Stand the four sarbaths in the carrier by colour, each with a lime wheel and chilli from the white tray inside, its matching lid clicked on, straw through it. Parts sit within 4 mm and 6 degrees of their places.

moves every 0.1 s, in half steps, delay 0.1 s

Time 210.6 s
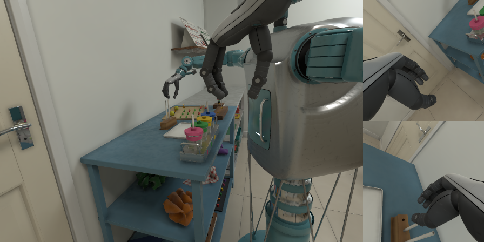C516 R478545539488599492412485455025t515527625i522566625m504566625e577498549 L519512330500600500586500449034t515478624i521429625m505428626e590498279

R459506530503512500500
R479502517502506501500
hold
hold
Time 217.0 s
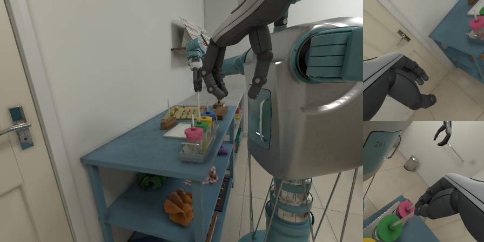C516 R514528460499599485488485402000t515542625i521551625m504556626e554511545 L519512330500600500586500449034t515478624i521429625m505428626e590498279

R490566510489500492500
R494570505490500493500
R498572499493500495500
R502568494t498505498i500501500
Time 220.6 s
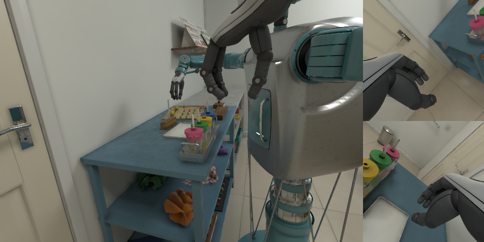C516 R489543518494599488451487414024t515527625i521566626m504566625e572501549 L519512330500600500586500449034t515478624i521429625m505428626e590498279

R458508595502520501500
R459508598502520501500e463526494
R458508595500516500500
R461506587502514501500
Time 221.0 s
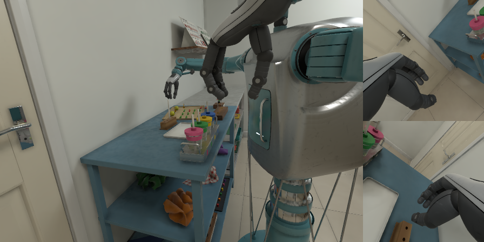C516 R481545539492599489440486422024t515527625i521566626m504566625e566507548 L519512330500600500586500449034t515478624i521429625m505428626e590498279

R469508569502512501500
R478504548502508501500
R487500525
hold
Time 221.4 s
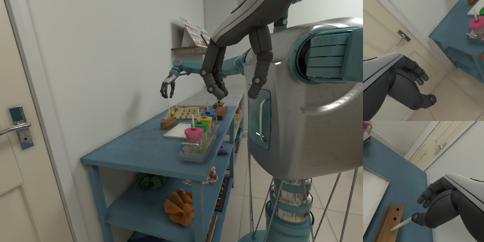C516 R475546552490599489434485426024t515527625i521566626m504566625e555512545 L519512330500600500586500449034t515478624i521429625m505428626e590498279

hold
hold
R500516500t500501500i500499500m500499500
R502532501501502498500
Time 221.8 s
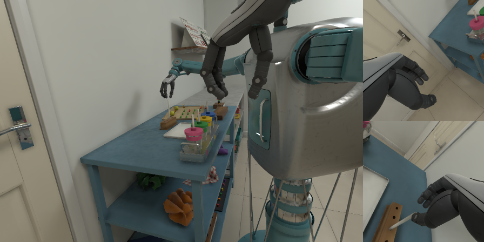C516 R474547552490599490434486426024t515527625i521566626m504566625e553512544 L519512330500600500586500449034t515478624i521429625m505428626e590498279

R502536501
R500532500
R498526499
R500518500
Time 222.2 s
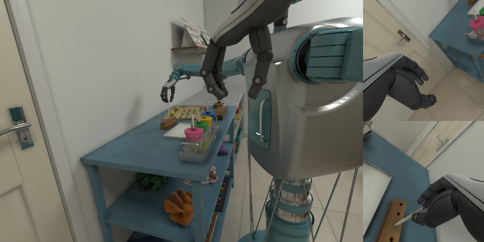C516 R475554552491599490434487426022t516528625i521565626m504566625e554514544 L519512330500600500586500449034t515478624i521429625m505428626e590498279

R500510500
hold
hold
hold
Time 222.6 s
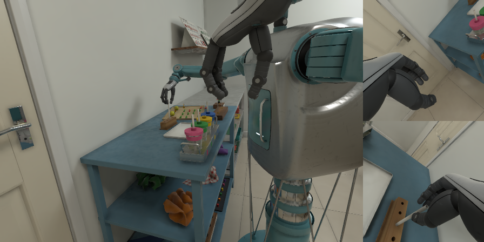C516 R475556552491599490434487426022t516528625i521565626m504566625e554515544 L519512330500600500586500449034t515478624i521429625m505428626e590498279

Rt500506500i500494500m500495500
hold
Rt500506500i500494500m500495500
Rt499506500i500494500m500495500
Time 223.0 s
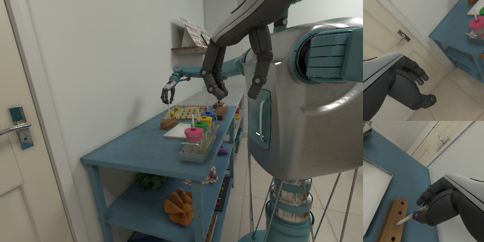C516 R475556552491599490434487426013t516533625i521560626m504561625e554515544 L519512330500600500586500449034t515478624i521429625m505428626e590498279

Rt499506500i500494500m500495500
Rt500506499i500494499m500495500
Rt500506499i500494499m500495500
Rt500502500i500497500m500499500
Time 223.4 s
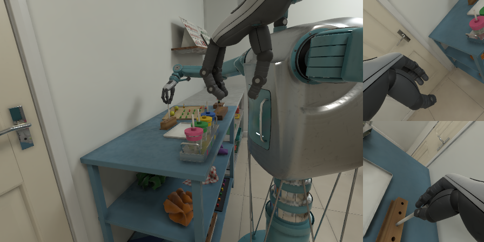C516 R474556552491599490434487426001t515539625i521553625m504556625e554515544 L519512330500600500586500449034t515478624i521429625m505428626e590498279

Rt500505499i500498499m500499499
hold
Rt500506498i500497499m500497499
Rt499504499
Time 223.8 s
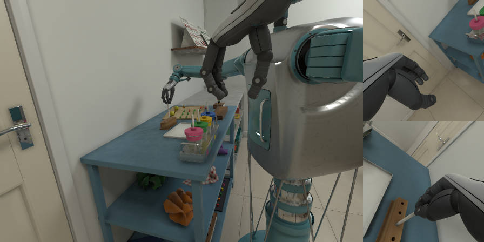C516 R475556552491599490434487426000t516541624i521551624m504557625e554515544 L519512330500600500586500449034t515478624i521429625m505428626e590498279

R500490500
R500472500
R503450495500498500500
R509428487500496500500
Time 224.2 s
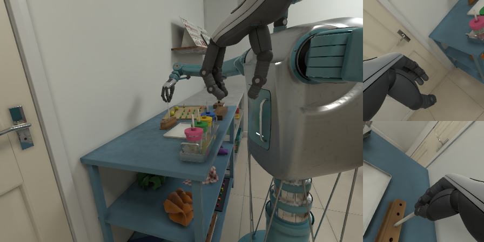C516 R475552552491599490434487426000t515541625i521550625m504556626e554514544 L519512330500600500586500449034t515478624i521429625m505428626e590498279

R522424469500492500500
R539438440500488500500
R553456420498484499500
R557464411498482499500
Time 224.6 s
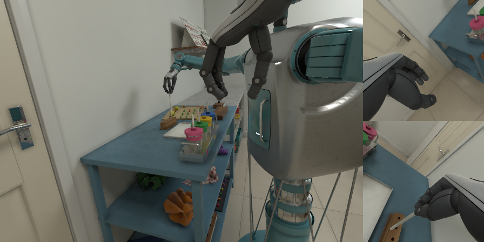C516 R481537543492599490439487422000t515541625i521550625m504556626e560509547 L519512330500600500586500449034t515478624i521429625m505428626e590498279

R558468409497480500500
R560470407497478500500
R560472407497478500500
R560474407498480499500
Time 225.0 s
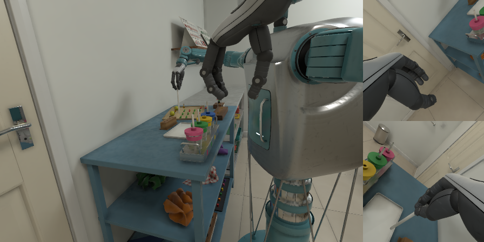C516 R493530523493599489451487414000t515541625i521550625m504556626e574499549 L519512330500600500586500449034t515478624i521429625m505428626e590498279

R560474407498480499500e536478498
R560474407497478500500e527482497
R558474409497478500500e521488498
R558476406498480499500e516490499
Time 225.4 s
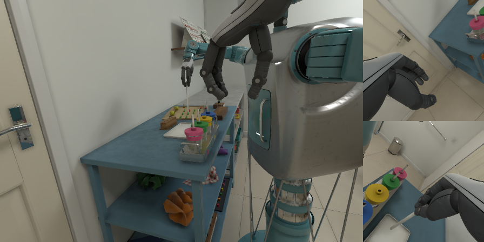C516 R506525504495599488465487407000t515541625i521550625m504556626e582493548 L519512330500600500586500449034t515478624i521429625m505428626e590498279

R557478408498482499500
R555486414498484499500
R545494429497488500500
R531506448497492500500
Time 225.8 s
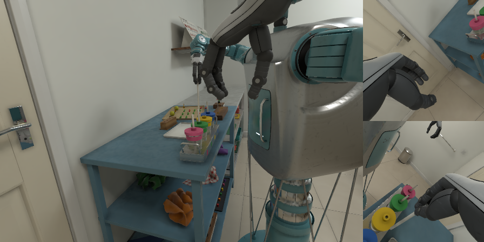C516 R519521485497599488477487404000t515541625i521550625m504556626e584491548 L519512330500600500586500449034t515478624i521429625m505428626e590498279

R519510469497494500500
hold
hold
hold
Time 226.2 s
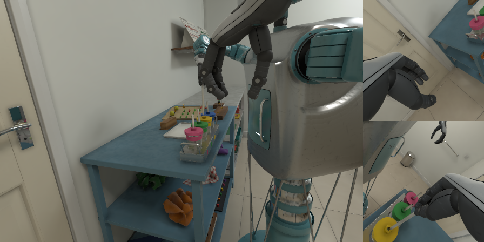C516 R522522479497599486480486403000t515541625i521550625m504556626e584491548 L519512330500600500586500449034t515478624i521429625m505428626e590498279

hold
R503508500
R506516502
R506520502
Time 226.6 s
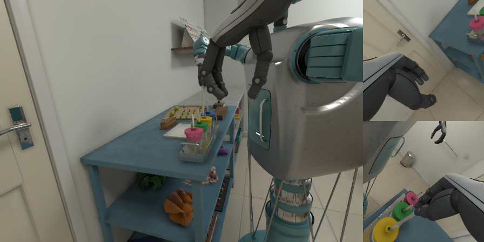C516 R522523479497599486480486403000t515541625i521550625m504556626e584491548 L519512330500600500586500449034t515478624i521429625m505428626e590498279

R502518501
R500512500
hold
hold
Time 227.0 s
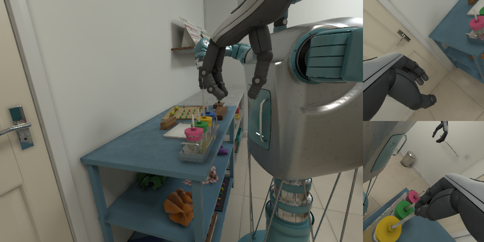C516 R523527480497599486480486403000t515541625i521550625m504556626e586489548 L519512330500600500586500449034t515478624i521429625m505428626e590498279

hold
R494524508493500495500
R490550515487500491500
R490566518484500491500
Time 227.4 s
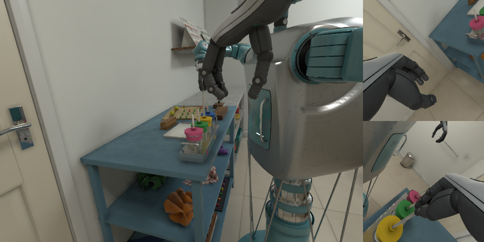C516 R522532481500598481479482404000t515541625i521550625m504556626e586490548 L519512330500600500586500449034t515478624i521429625m505428626e590498279

R494572513486500492500
R499572504
R502566497497500498500
R502554494
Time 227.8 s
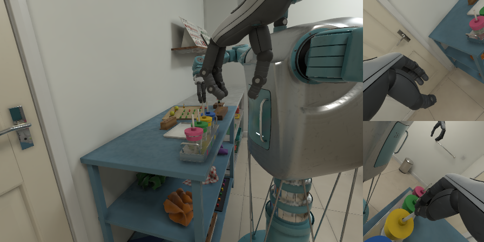C516 R522547482504597474479476405000t515541625i521550625m504556626e584492548 L519512330500600500586500449034t515478624i521429625m505428626e590498279

R502538494502500501500
R503514492510502507500
R507498490519500511500
R508490489522500510500
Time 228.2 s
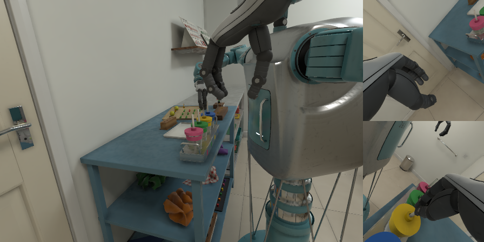C516 R522552481501598479479479404000t515541625i521550625m504556626e583492548 L519512330500600500586500449034t515478624i521429625m505428626e590498279

R505492489518500510500
R501504496507500505500
R499514502495500497500
R499514504
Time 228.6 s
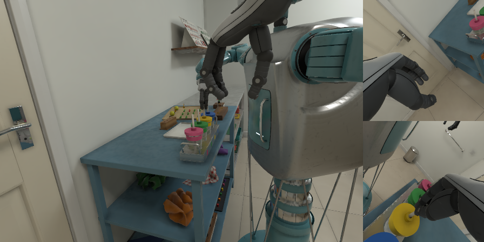C516 R523551480496599488480487403000t515541625i521550625m504556626e584491548 L519512330500600500586500449034t515478624i521429625m505428626e590498279

hold
Rm501496498
hold
Rt501505498
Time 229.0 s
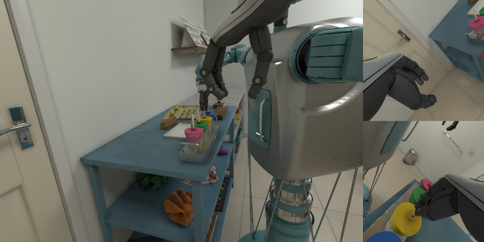C516 R523553480498599486480486403000t515541625i521550625m504556625e584491548 L519512330500600500586500449034t515478624i521429625m505428626e590498279

Rm500497499
Rt500504499
R500502500t500502500i500499500m500499500
R500506500t500499500i500499500m501500500
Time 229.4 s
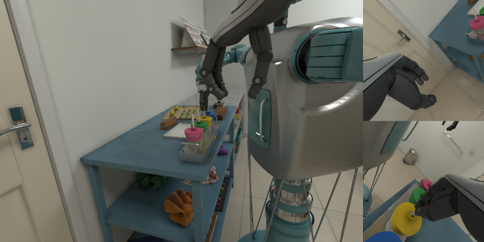C516 R523553480498599486480486403000t515541625i521550625m504556626e584491548 L519512330500600500586500449034t515478624i521429625m505428626e590498279

R500510500i500501500m500501500
R500510500t500498500i500502500m500502500
R500492500t500498500i500504500m500503499
R500466500t500496500i500505500m500504499
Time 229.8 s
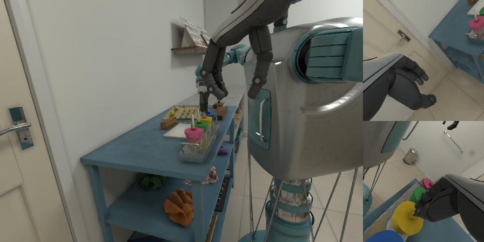C516 R523553480498599486480486403001t515539625i522552625m504558626e583492548 L519512330500600500586500449034t515478624i521429625m505428626e590498279

R500442503501506498500t500491500i500513500m500509500
R500426507504516498500t500489500i500513500m500509500
R497426518506524499500m500506500
R498436530507528497500m500501500
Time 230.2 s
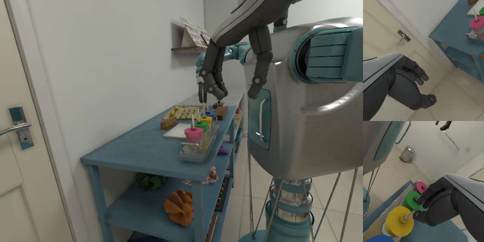C516 R523541481498599488472488405020t515530625i522563625m504566625e587488547 L519512330500600500586500449034t515478624i521429625m505428626e590498279

R497448539508532496500
R495456545508532496500
R496458548508532496500
R496456551508532496500
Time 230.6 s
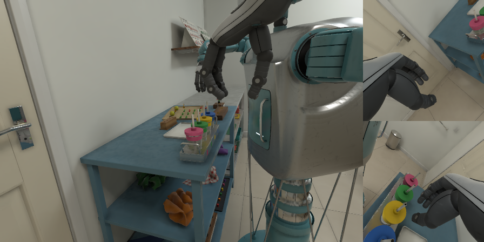C516 R522530490498600494451494413024t515527625i522566625m504566625e596481544 L519512330500600500586500449034t515478624i521429625m505428626e590498279

R497460547507528497500
R498468538507522497500
R498480523504512498500
hold
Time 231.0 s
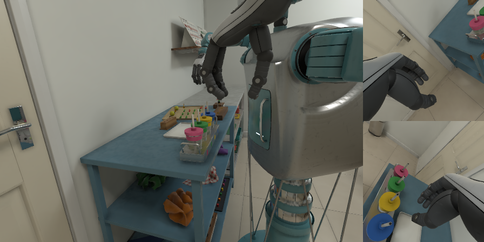C516 R521522500500600499435500424024t515527625i522566625m504566625e603475539 L519512330500600500586500449034t515478624i521429625m505428626e590498279

R499500502
hold
hold
hold
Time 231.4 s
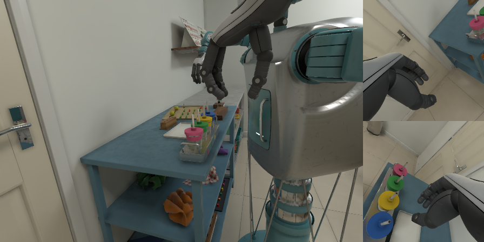C516 R521522500500600499435500424024t515527625i522566625m504566625e603475539 L519512330500600500586500449034t515478624i521429625m505428626e590498279

hold
hold
hold
hold
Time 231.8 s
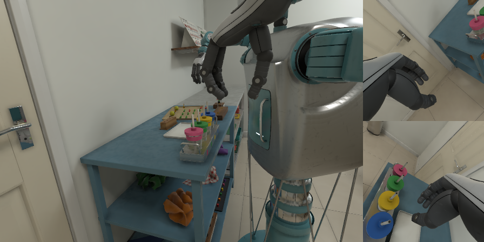C516 R521522500500600499435500424024t515527625i522566625m504566625e603475539 L519512330500600500586500449034t515478624i521429625m505428626e590498279

hold
hold
hold
hold
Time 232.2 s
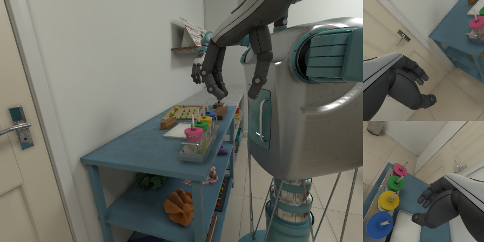C516 R521522500500600499435500424024t515527625i522566625m504566625e603475539 L519512330500600500586500449034t515478624i521429625m505428626e590498279

hold
hold
hold
hold
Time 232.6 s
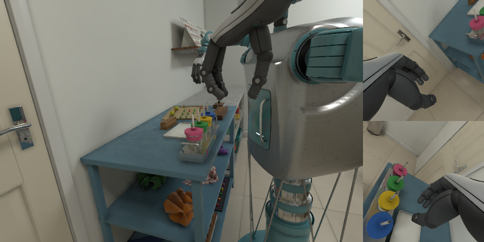C516 R521522500500600499435500424024t515527625i522566625m504566625e603475539 L519512330500600500586500449034t515478624i521429625m505428626e590498279

done
